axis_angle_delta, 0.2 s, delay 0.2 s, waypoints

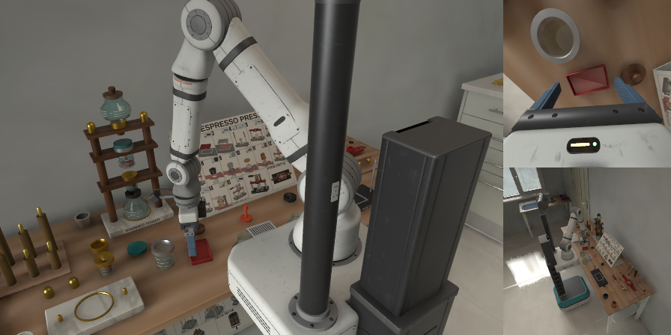R 371 203 51, -1 -1 -100, 91 -41 -1, 104. Base. Camera -424 483 717, 75 -46 -47, -53 -85 -2

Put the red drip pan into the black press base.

position: 0.0 0.1 -1.1; rotation: 0.05 0.01 1.00 9.5
